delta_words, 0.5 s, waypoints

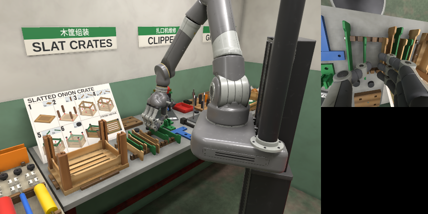R -28 482 1046, -17 98 -12, -73 -21 -65, 15, tips 0 -20 175, 30 18 178, 0 18 178, -30 19 177. Base. Camera 570, 0 34 94, 100 0 0

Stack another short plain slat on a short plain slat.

R left 28 down 12 near 26 tipnear 4 tipleft 3 close 6t500501500i500499501m500499501r500497501 B500500501
